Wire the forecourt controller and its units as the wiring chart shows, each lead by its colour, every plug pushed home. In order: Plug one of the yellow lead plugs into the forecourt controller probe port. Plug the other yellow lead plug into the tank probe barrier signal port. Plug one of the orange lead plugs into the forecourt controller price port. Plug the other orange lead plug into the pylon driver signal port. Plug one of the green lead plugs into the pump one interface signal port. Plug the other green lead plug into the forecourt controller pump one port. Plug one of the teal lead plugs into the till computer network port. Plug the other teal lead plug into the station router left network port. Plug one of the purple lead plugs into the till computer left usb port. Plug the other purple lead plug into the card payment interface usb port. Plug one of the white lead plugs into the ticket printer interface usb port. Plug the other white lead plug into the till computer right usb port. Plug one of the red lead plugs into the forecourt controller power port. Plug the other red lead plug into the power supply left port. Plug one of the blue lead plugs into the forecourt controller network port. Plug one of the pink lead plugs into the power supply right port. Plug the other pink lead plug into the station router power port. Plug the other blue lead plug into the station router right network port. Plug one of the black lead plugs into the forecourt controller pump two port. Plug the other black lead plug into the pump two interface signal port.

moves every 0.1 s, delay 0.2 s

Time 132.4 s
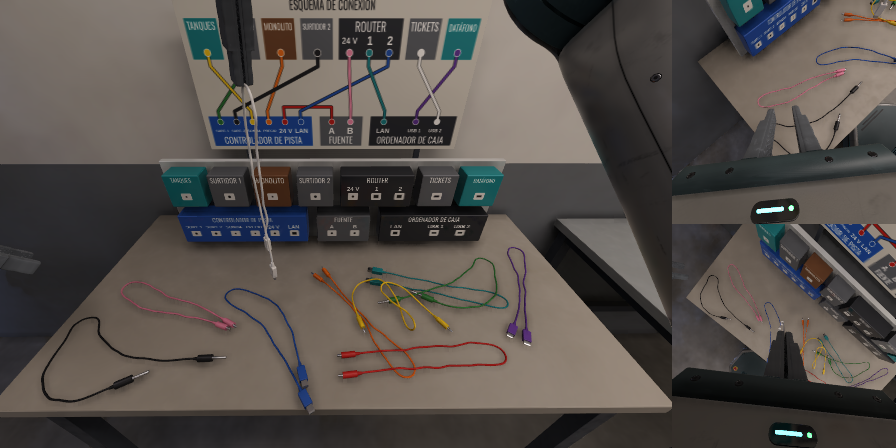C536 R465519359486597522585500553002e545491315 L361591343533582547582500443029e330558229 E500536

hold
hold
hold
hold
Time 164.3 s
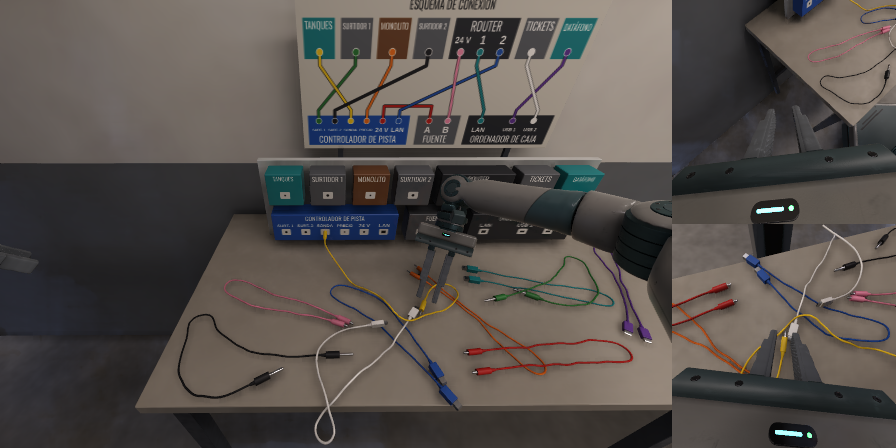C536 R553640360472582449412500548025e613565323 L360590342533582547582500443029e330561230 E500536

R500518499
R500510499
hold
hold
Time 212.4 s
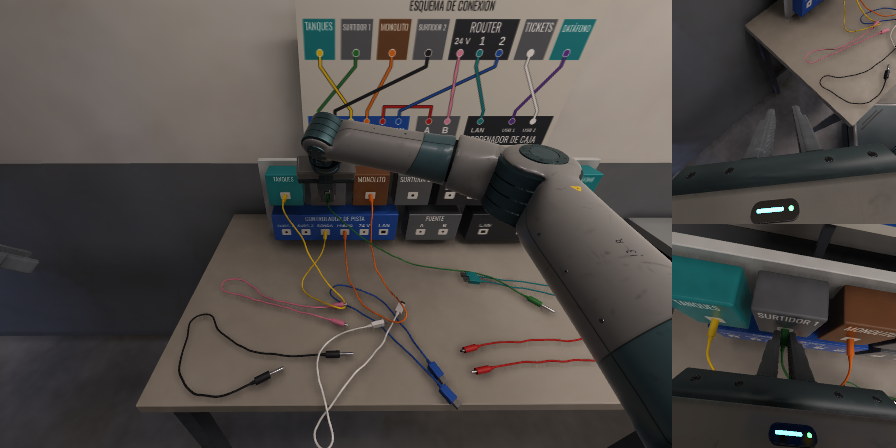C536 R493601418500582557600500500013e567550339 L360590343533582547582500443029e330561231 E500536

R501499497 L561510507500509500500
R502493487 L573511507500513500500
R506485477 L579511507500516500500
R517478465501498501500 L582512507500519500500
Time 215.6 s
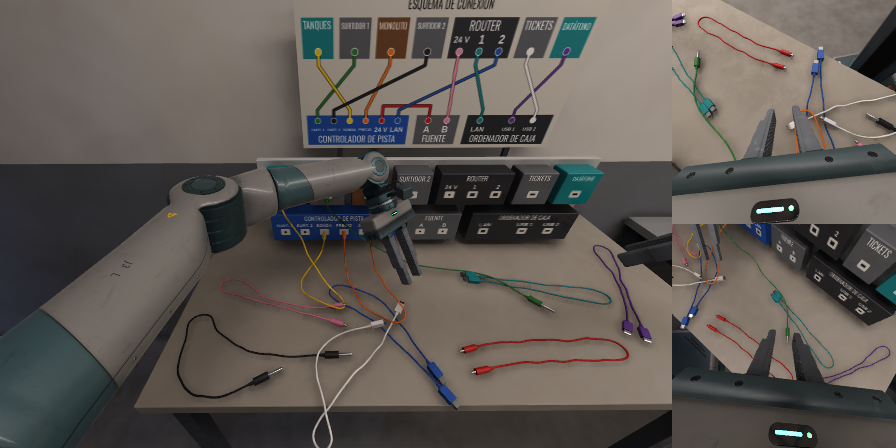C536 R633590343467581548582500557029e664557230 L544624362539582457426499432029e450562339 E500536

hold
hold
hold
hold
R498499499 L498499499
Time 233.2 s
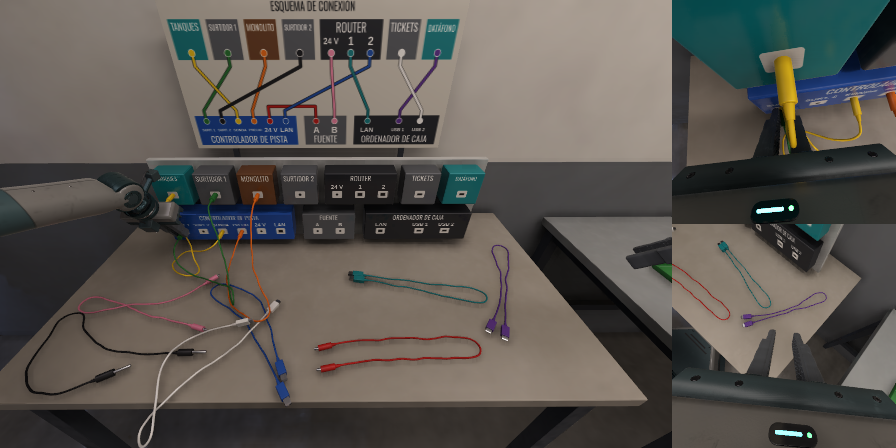C536 R634589343468582547582500557029e664557231 L381634421501584554600500499013e359553307 E500536

hold
L500500515505500500500
L500500515504500500511
hold
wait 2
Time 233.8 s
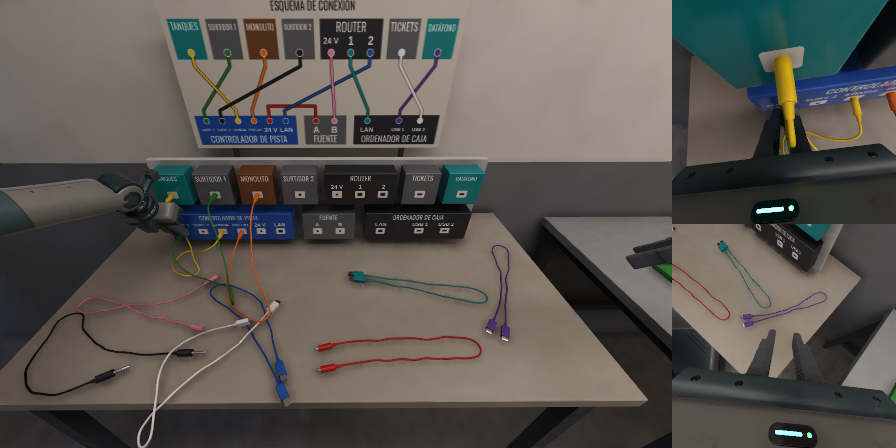C536 R634589343468582547582500557029e664557231 L381634420501585553600499499024e359553307 E500536

hold
hold
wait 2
L497500512505499501500
L496499510507499501500
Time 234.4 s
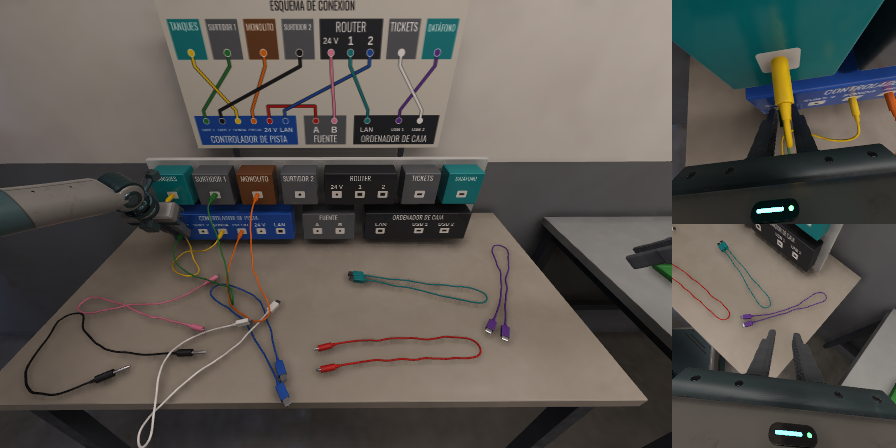C536 R634589343468582547582500557029e664557231 L381634421501584554600499499024e359553307 E500536

L496499509
L496498508507500501500
hold
L497498508504500501476
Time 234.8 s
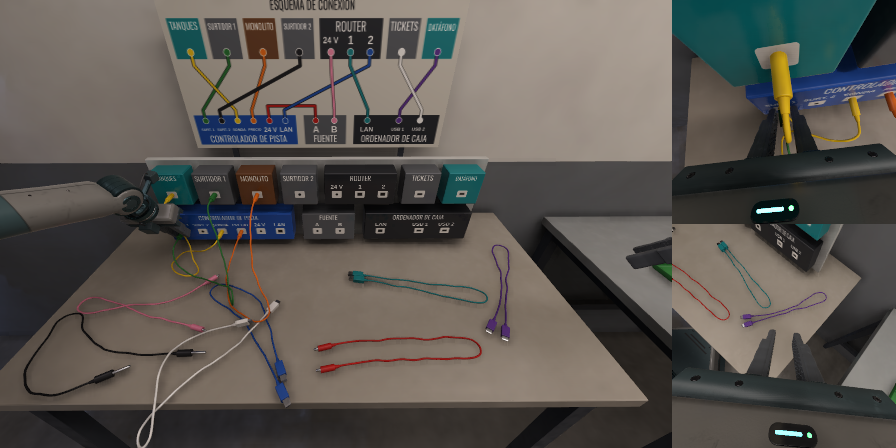C536 R634589343468582547582500557029e664557230 L381634420500582557600500500024e357553305 E500536

hold
hold
hold
hold
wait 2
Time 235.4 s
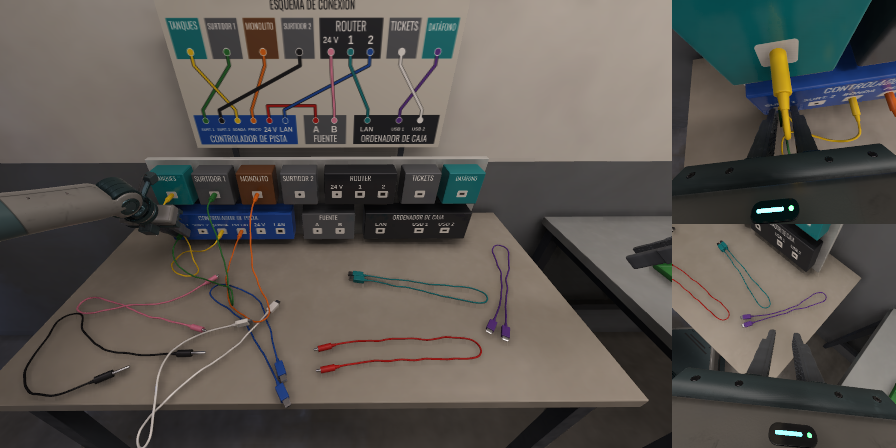C536 R634589343468582547582500557029e664557230 L381634420501582558600500499024e357553304 E500536

L498498507503499501500
hold
hold
hold
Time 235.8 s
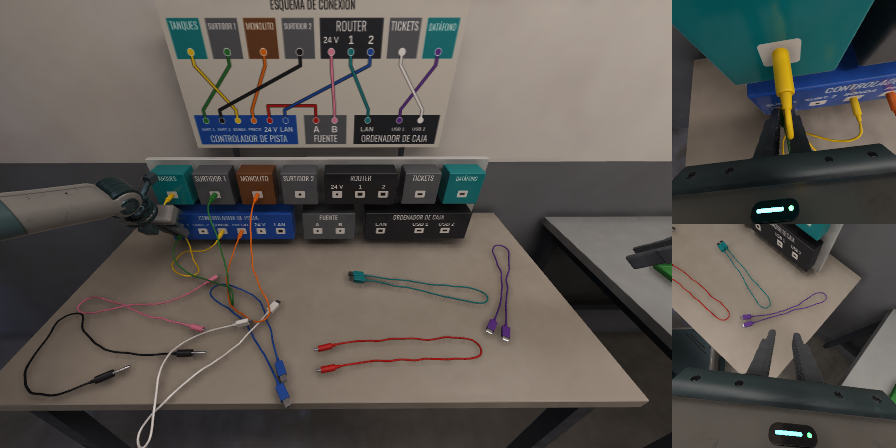C536 R634589343468582547582500557029e664557230 L381634420500582558600500500013e357553304 E500536

L498498508
L498498509
L498498511
L498498513
L498498515
L498498516
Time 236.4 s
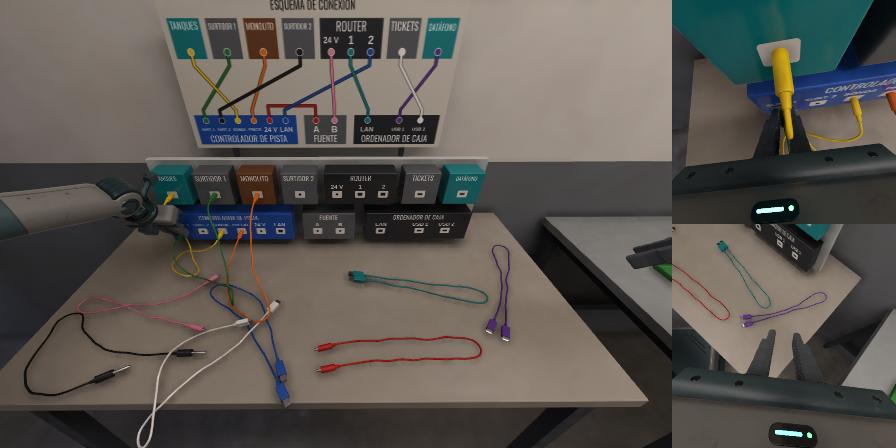C536 R634589343468582547582500557029e664557230 L381634420500582558600500500013e357553304 E500536

L497498517
L497498518
hold
hold
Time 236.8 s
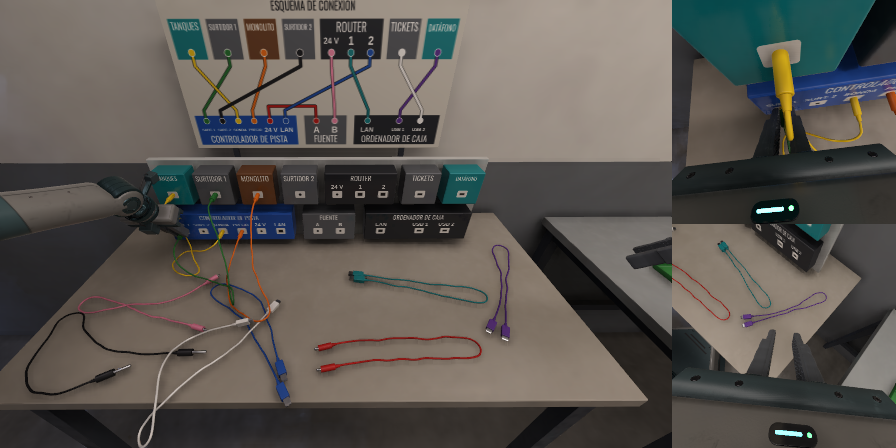C536 R634589343468582547582500557029e664557231 L381634421500582557600500499013e357553306 E500536

hold
L497499516
L498500514504499500511
L498500514
hold
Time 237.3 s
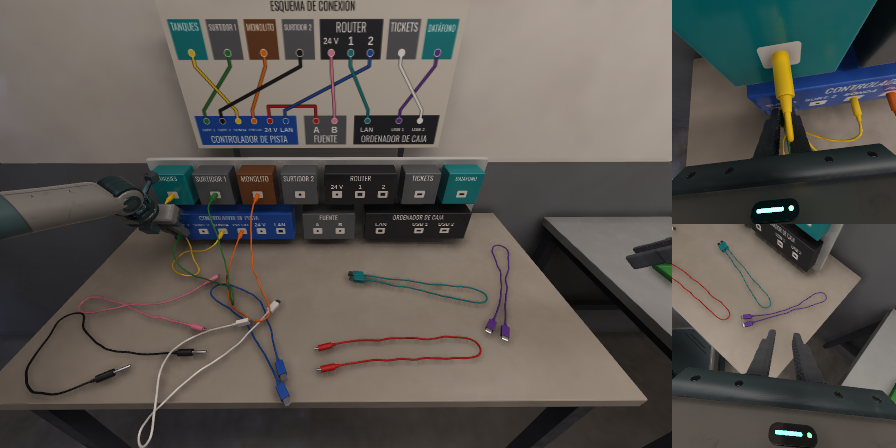C536 R634589343468582547582500557029e664557231 L381634421500582557600500500020e357553306 E500536

L501501514504500500500
hold
hold
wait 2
L501500512
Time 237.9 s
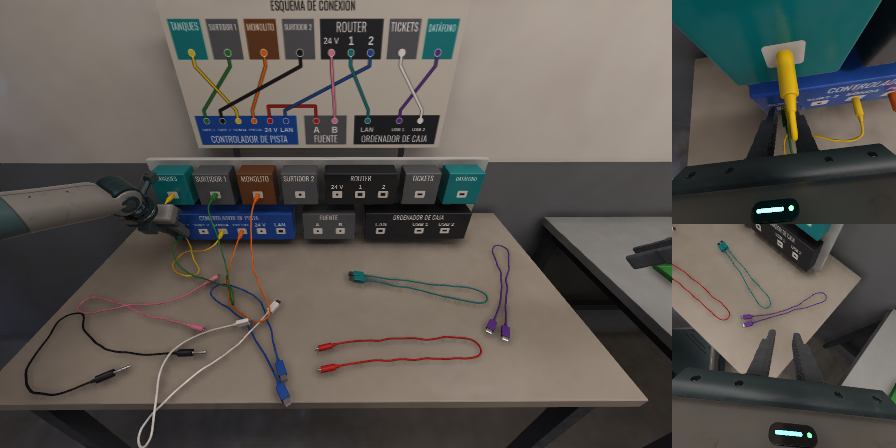C536 R634589343468582547582500557029e664557231 L380634421500582557600500500024e357553305 E500536

L502500510
L502499508
L502499507504500500500
hold
L503499507503500500475
hold
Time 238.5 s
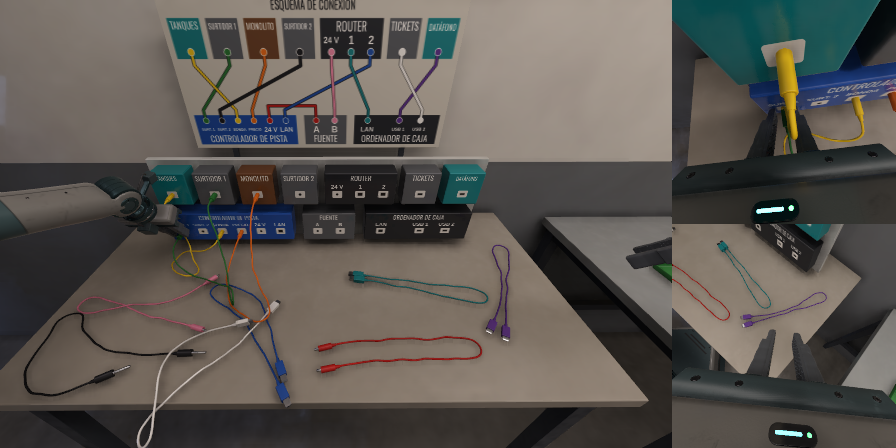C536 R634589343468582547582500557029e664557230 L380634420500582558600500500024e357553304 E500536

hold
hold
hold
hold
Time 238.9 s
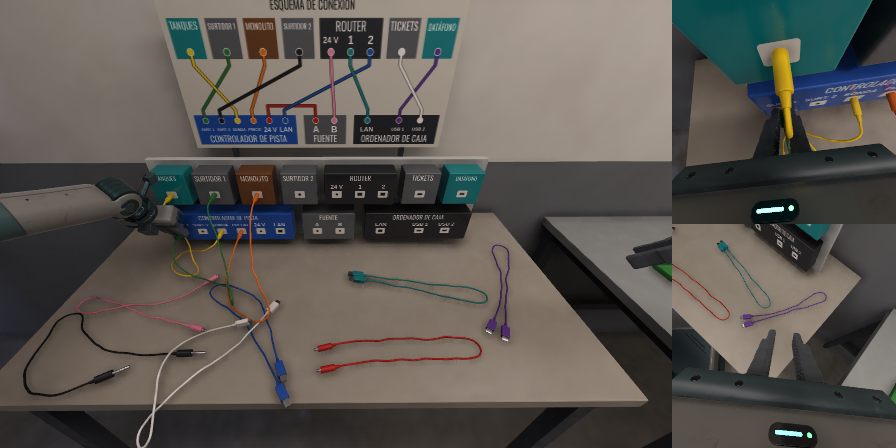C536 R634589343468582547582500557029e664557230 L381633420500581558600500500013e357553304 E500536

L500499508
L500499510
L500499512
L500499514
L500499516
L499499517e508499509
L499499518
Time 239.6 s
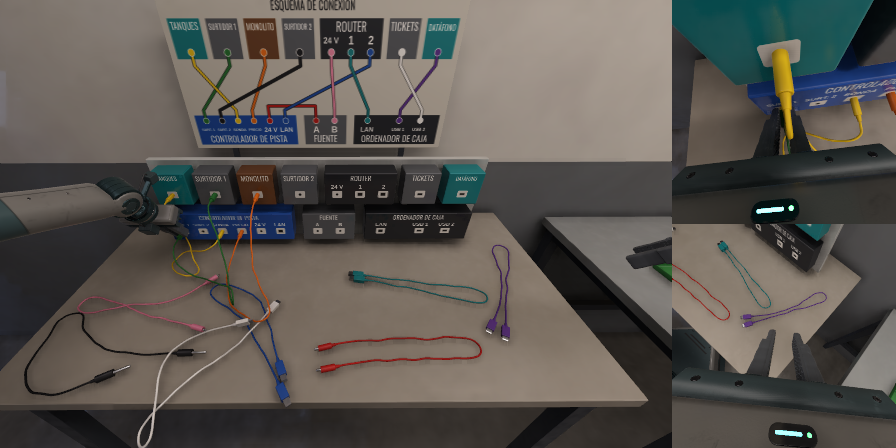C536 R634589343468582547582500557029e664557231 L381633421500582558600500500013e357554305 E500536

L499499518
hold
hold
L499500516
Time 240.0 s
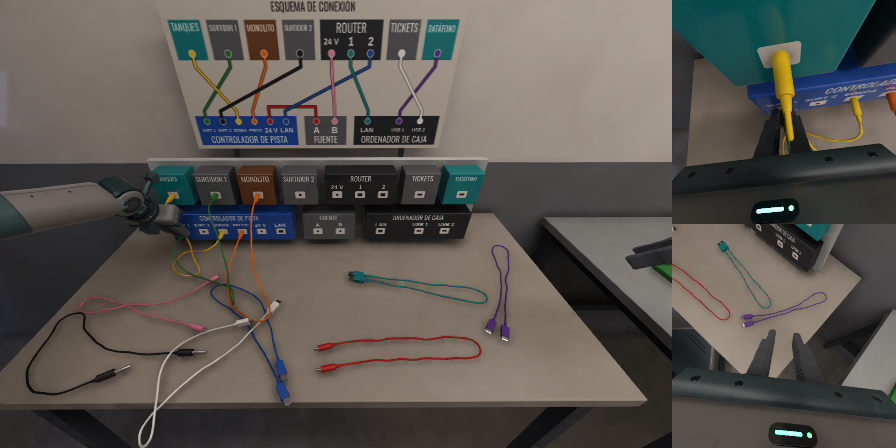C536 R634589343468582547582500557029e664557231 L381634421500582557600500500013e358553306 E500536

L499500514504500500511
L499501513
hold
hold
L500501514
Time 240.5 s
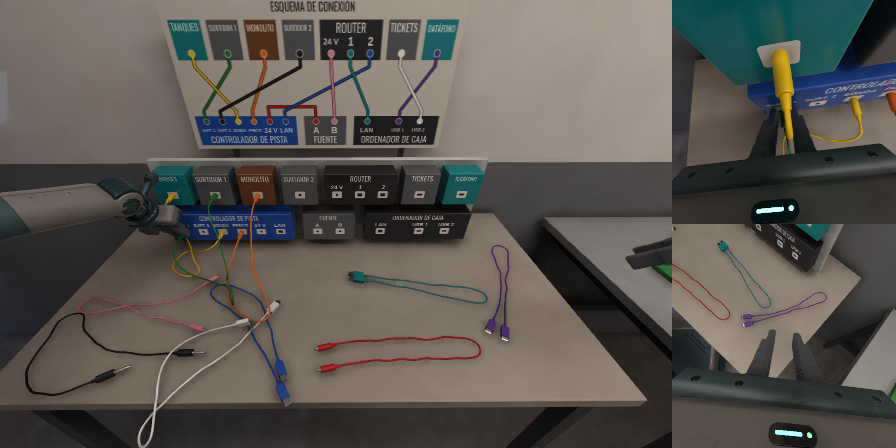C536 R634589343468582547582500557029e664557231 L381634421500582558600500500021e357553305 E500536

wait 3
L500501512
L500500510
L500500508
L501500507
hold
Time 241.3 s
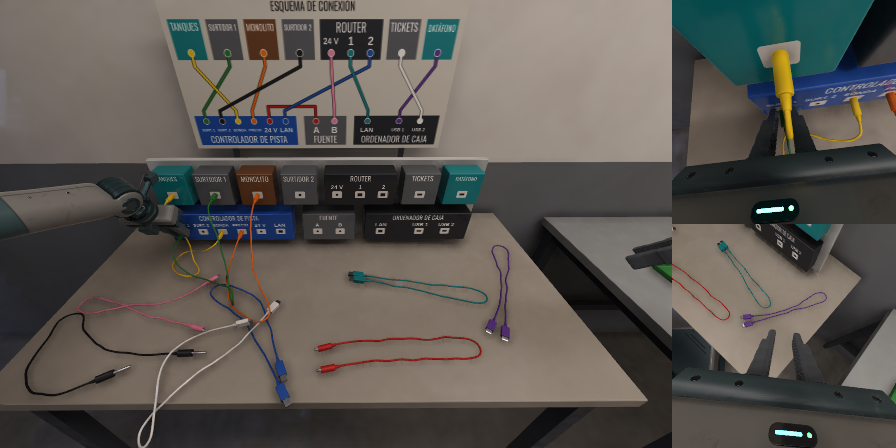C536 R634589343468582547582500557029e664557230 L381634420500582558600500500024e357553305 E500536

L501500507502500500475
hold
hold
hold
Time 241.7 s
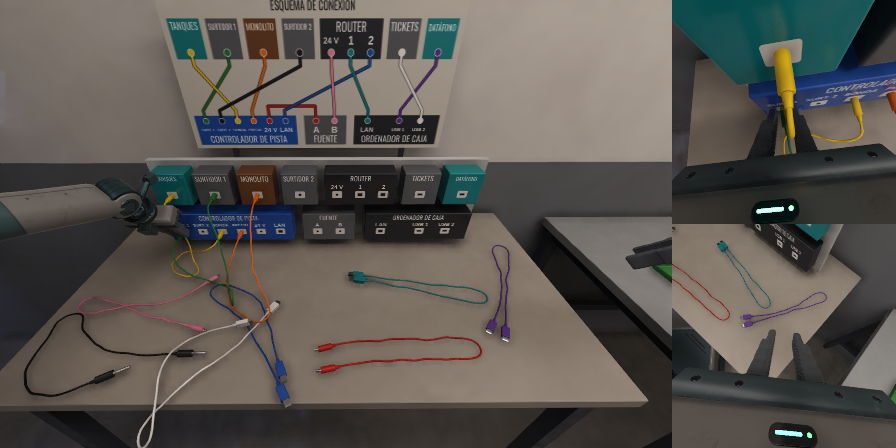C536 R634589343468582547582500557029e664557230 L381633420500581558600500500014e357553304 E500536

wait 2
L500500508
L500500510
L500500512
L500500514
L500500516
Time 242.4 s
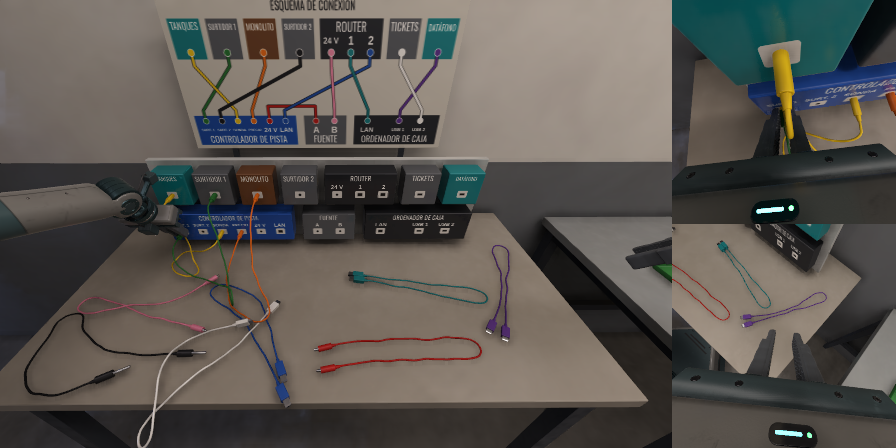C536 R634589343468582547582500557029e664557230 L381633420500581558600500500013e357553305 E500536

L500500518
L499500519
hold
hold
